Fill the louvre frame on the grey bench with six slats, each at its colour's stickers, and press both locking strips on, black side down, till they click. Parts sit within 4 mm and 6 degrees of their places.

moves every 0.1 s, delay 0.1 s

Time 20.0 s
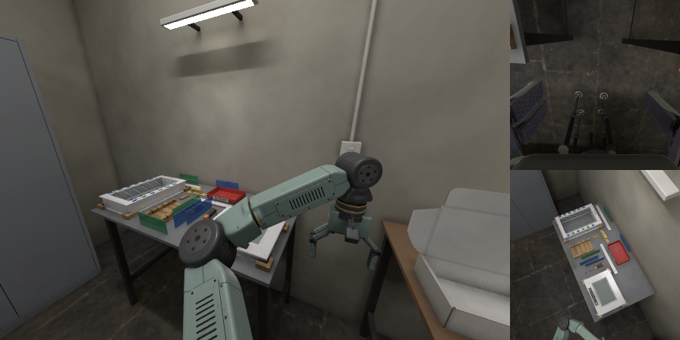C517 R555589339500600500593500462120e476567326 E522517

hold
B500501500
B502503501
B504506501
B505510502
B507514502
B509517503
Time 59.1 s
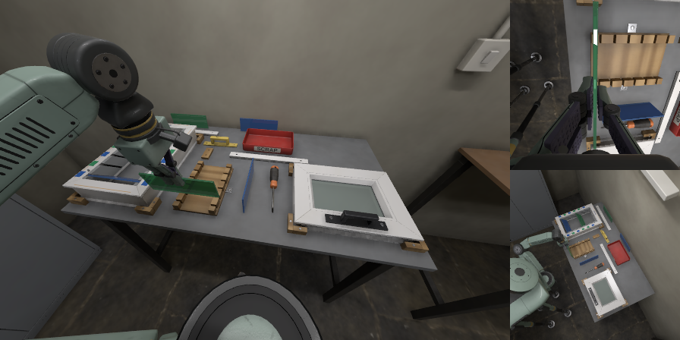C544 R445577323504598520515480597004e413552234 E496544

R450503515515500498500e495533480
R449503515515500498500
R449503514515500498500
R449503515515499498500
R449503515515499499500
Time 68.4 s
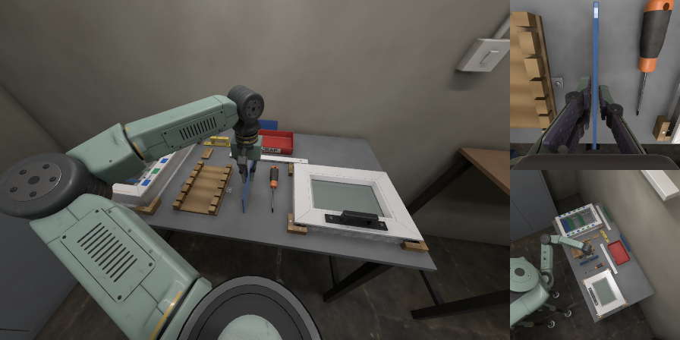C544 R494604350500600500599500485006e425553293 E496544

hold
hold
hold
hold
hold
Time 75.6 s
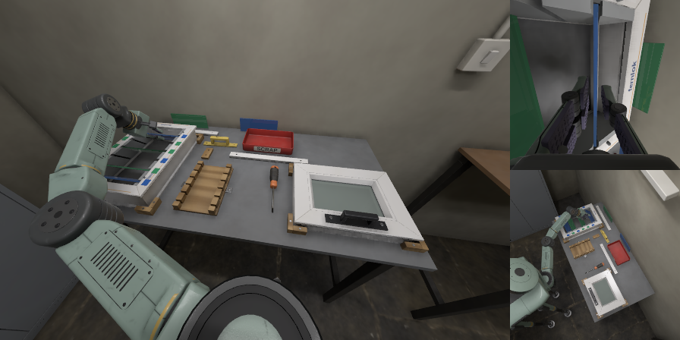C544 R394602412510576564512435575017e418572289 E496544

R497471476499500500500
R505472475496501501500
R517476478492502502500
R529483483487503502500
R538491488483504503500
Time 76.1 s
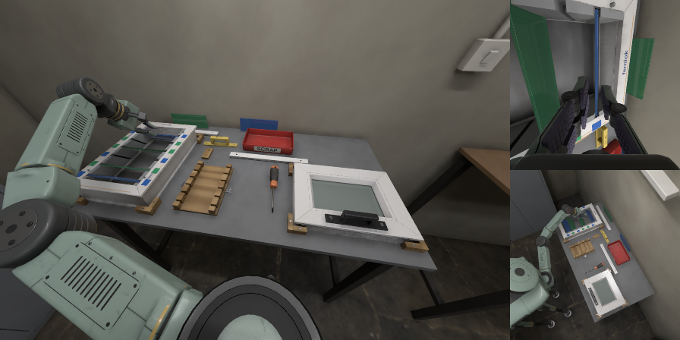C544 R396589401510580560514440578017e416565282 E496544

R543496490482505503500
R544497491481505504500
R545497491481505504500
R544496492481505504500
R543497491482505505500
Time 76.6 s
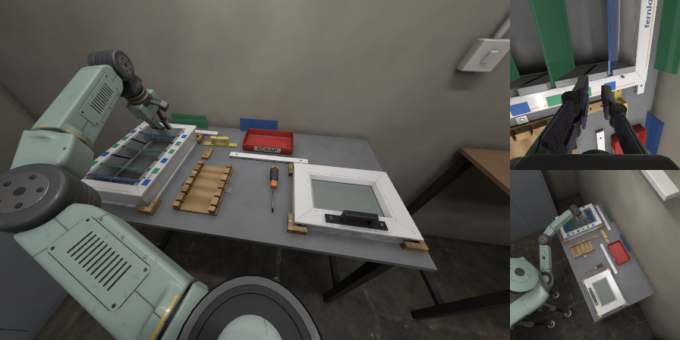C544 R419586395507596529525471592017e425552292 E496544

R543496491482505505500
R538497492484504504500
R529497494488503503500
R518498496492502502500
hold
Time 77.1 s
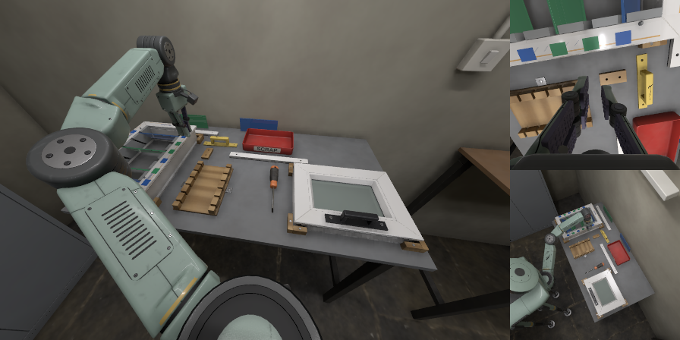C544 R437584391501600503532496595017e434547302 E496544

R501500500
hold
hold
hold
hold
B507502503
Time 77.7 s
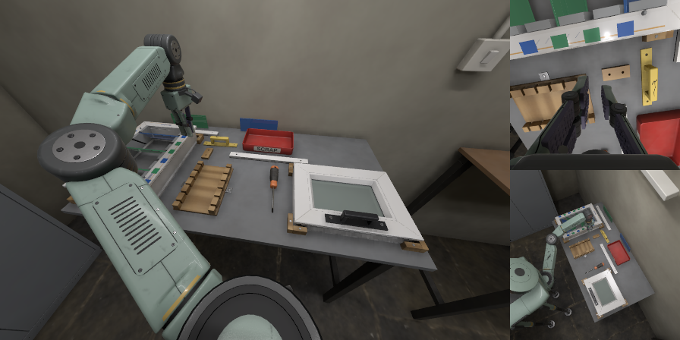C544 R439584390500600500533500594017e435547303 E496544

B518506509
B532512517
B543516523
B552519527
B557521530
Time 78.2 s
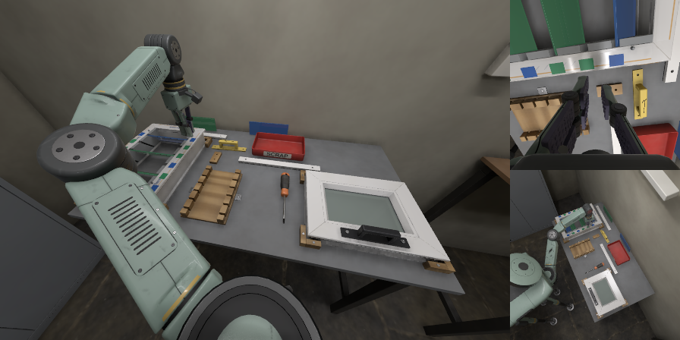C544 R439584391500600501533499594017e435547303 E496544

B560523531
B560523531
B555520529
B549518526
B538514520
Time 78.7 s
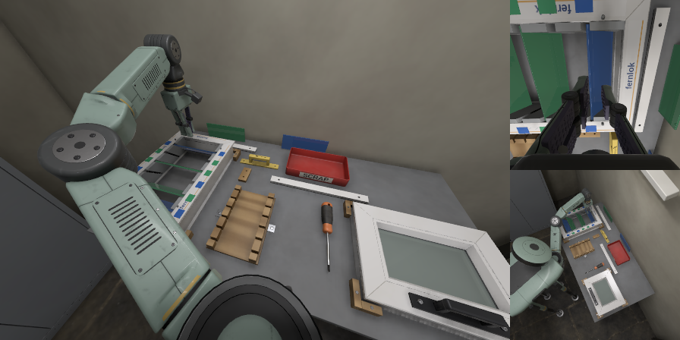C544 R438584390500600500533500594017e433547305 E496544

B527510514
B514505508
hold
hold
hold
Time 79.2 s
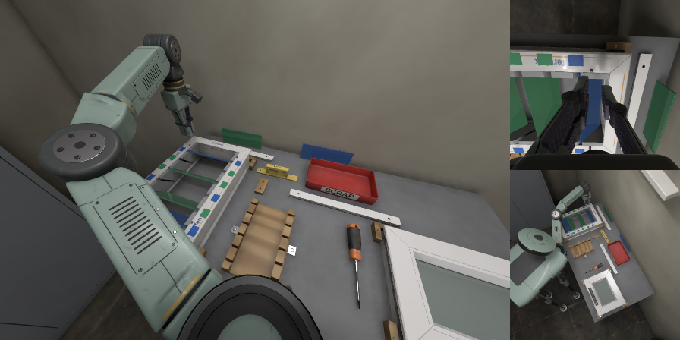C544 R439584390500600500533500594017e435547303 E496544

hold
hold
hold
R502500501500500500515
R512501506501500499500
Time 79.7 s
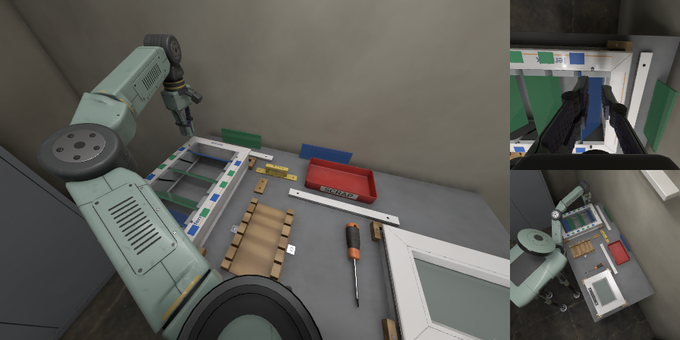C544 R439584390500600500533500594017e435547303 E496544

R525502511502500498500
R539503517502500497500
R547503520503500497500
R552504523503500496500
R552504523503500496500
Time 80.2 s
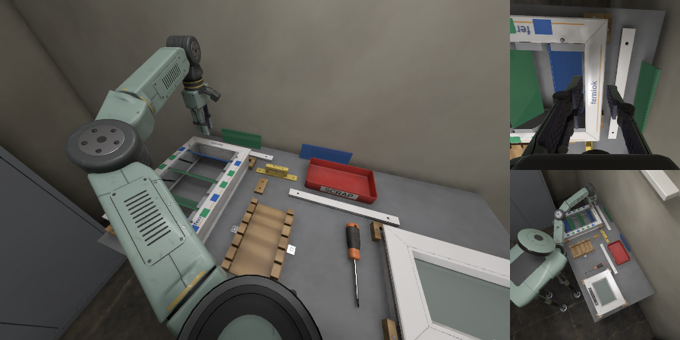C544 R456585398504600504533495594032e440548308 E496544

R552505523503500496500
R551506522504501497500
R548512521503501497500
R543517519502500498500
R535518516
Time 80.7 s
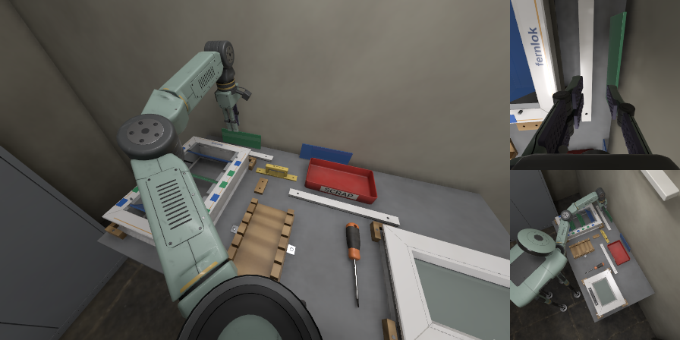C544 R482589409510599508533489594032e451550319 E496544

R525515511
R513508506
hold
hold
hold
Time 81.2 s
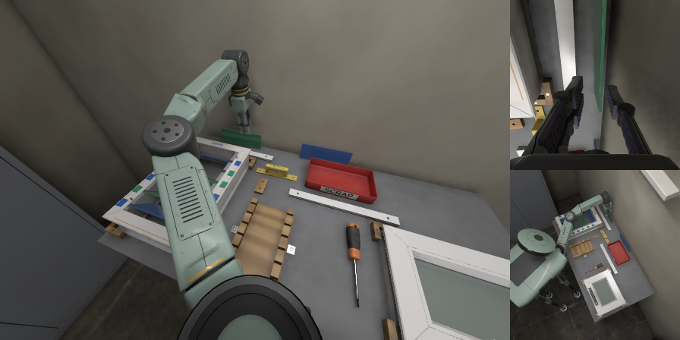C544 R491594413510599509533488594032e458553324 E496544

hold
R491504504501500503500
R482510508502500506500
R481515510502499505500
R485518508501499503500
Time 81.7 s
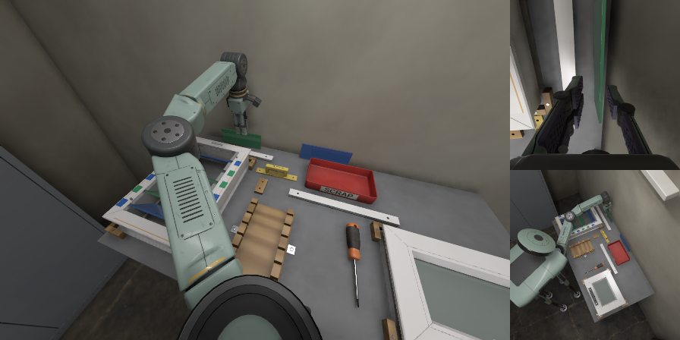C544 R486597416505599511533488594032e457554324 E496544

R491518505
R495516504
R498509502
hold
hold
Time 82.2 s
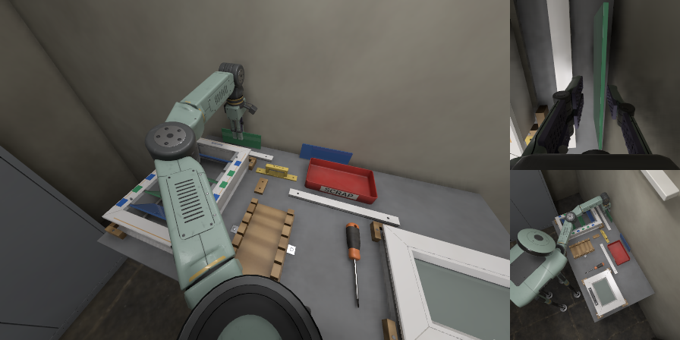C544 R483604418504599511533488594032e457557325 E496544

R500499500500500500468
hold
hold
hold
hold
hold
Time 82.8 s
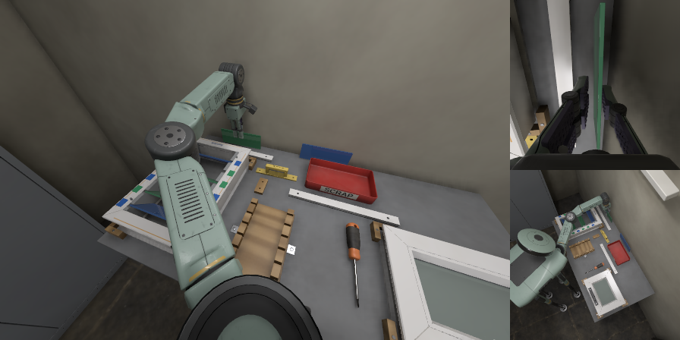C544 R483604418504599511533488594013e457557325 E496544

hold
hold
hold
hold
hold
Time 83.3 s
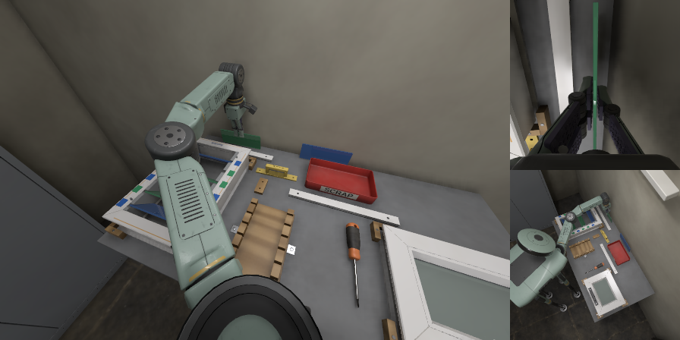C544 R483604418504599511533488594005e457557325 E496544

hold
R500487498
R499472497
R499455495
R498447492
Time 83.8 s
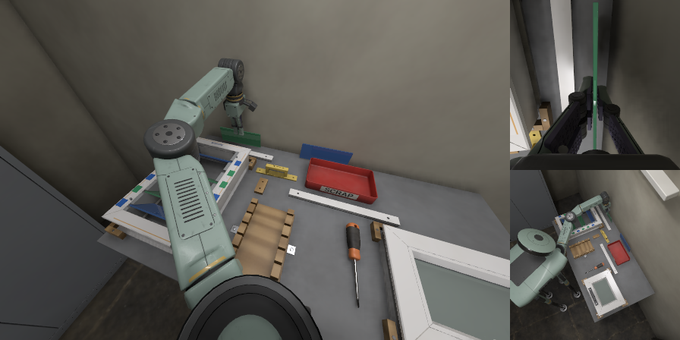C544 R483599417504599511533488594004e457555324 E496544

R495450485502500500500
R492457477504501499500
R488474465507501497500
R486489455508500496500
R484500449509500496500e438509446
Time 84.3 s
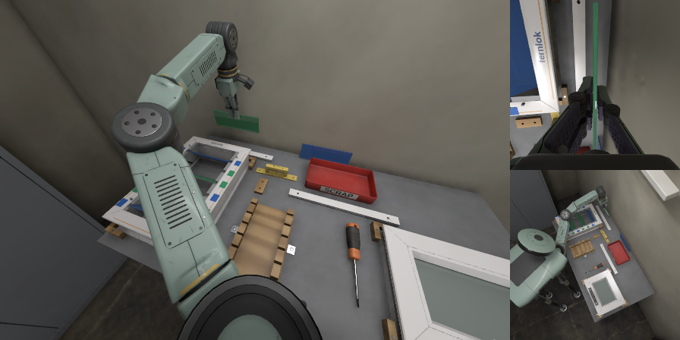C544 R480577407505598517533482593004e449544315 E496544

R483502446510501495500e441519443
R483502446510501495500
R483502445510501495500
R484502446510501496500
R484503447510500495500
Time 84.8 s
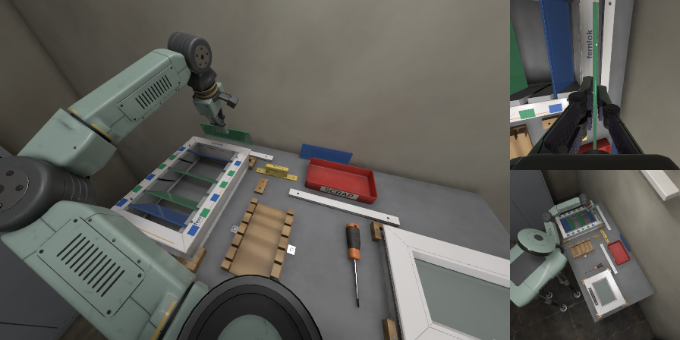C544 R471577380512593536532462587004e421550284 E496544

R483503447510500495500e476523430
R483503447510501495500e482526428
R484503447510501496500
R484503448510501496500
R487502458509501496500
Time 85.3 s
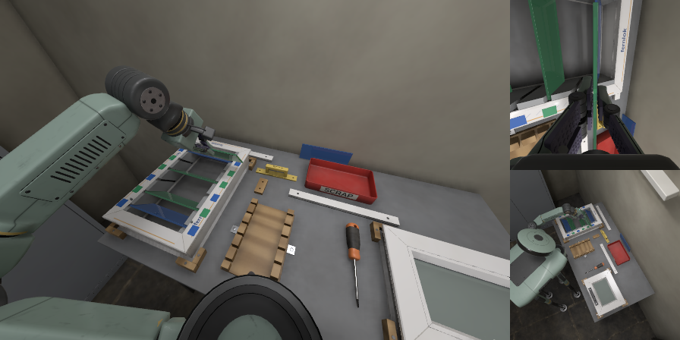C544 R462579350519582554529443577004e409568242 E496544

R491501469506500497500
R495501483503500498500
R498500494
hold
hold
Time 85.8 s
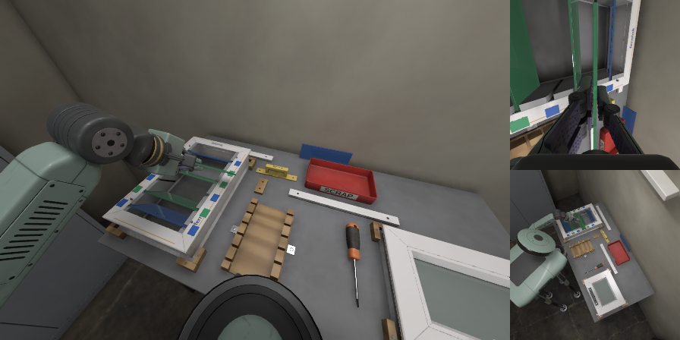C544 R458580339523577560527436572004e410576231 E496544

R488502507500502498500
R476505513499504496500
R470508517499504495500
R472508517499504496500
R481509515499502497500
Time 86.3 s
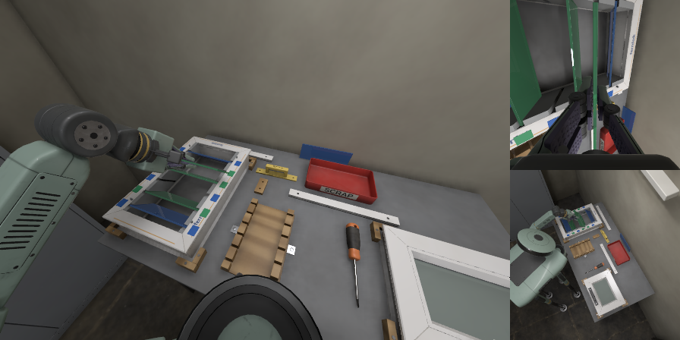C544 R451581343529576558527436572004e409581234 E496544

R491510512
R498511511500500500500
R500511511
R500512511
R500512511
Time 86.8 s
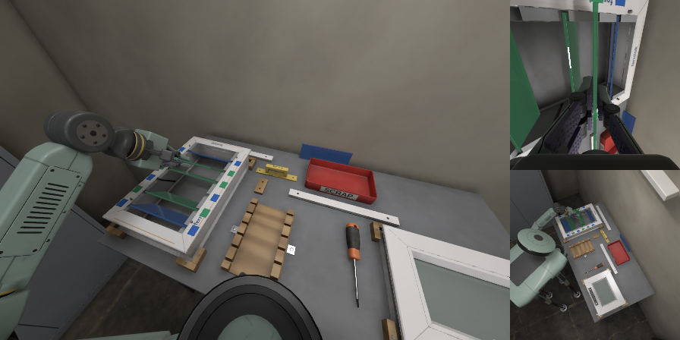C544 R445588351533576556527436572004e409585239 E496544

R503512510501498501500
R507514510502496503500
R509516511502495505500
R510517512502495505500
R509518513501497504500
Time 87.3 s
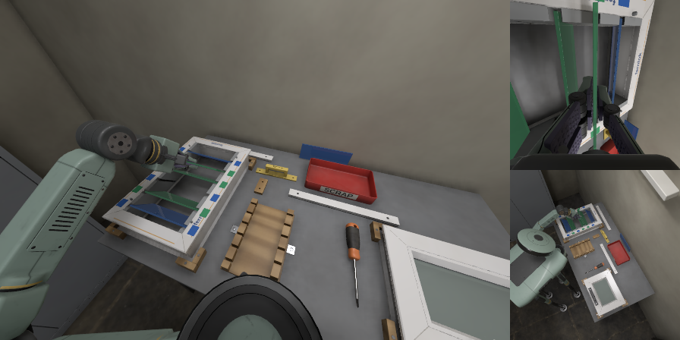C544 R448594356527576559527435571004e409587241 E496544

R507518513
R505515512
R503512509
R502506504
R501502501
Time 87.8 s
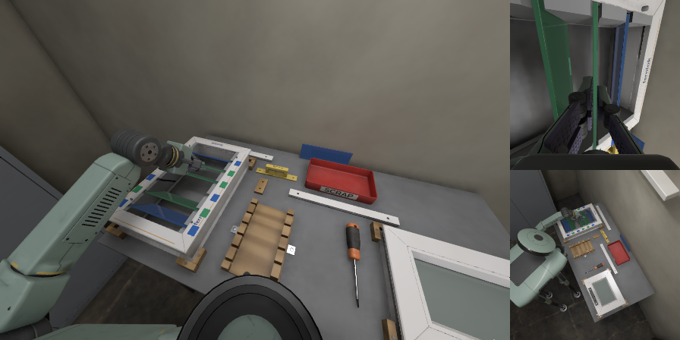C544 R451603362523576560527436572004e409589246 E496544

hold
hold
R500500499500500500511
hold
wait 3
R500500500
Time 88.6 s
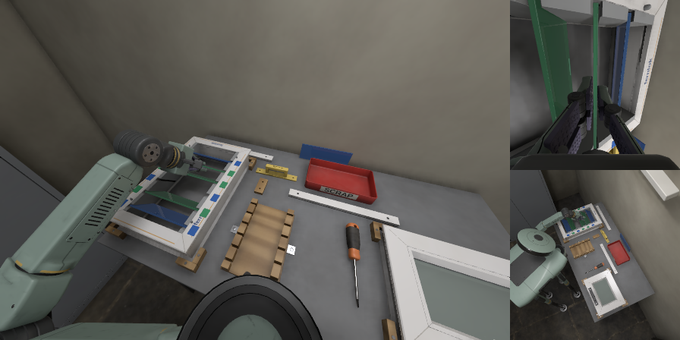C544 R451603362523577560527436572009e409589246 E496544

hold
hold
R498495496
R496485489
R493476482
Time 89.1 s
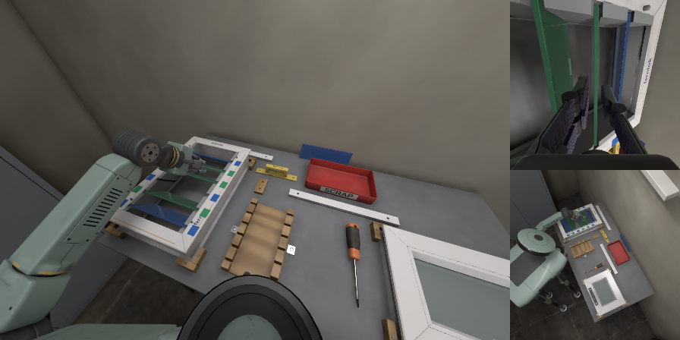C544 R451602361523577560527436572017e409588246 E496544

R492471478
R499472480499500500526
R512478487498500501500
R528486497496500501500
R542494505495500502500
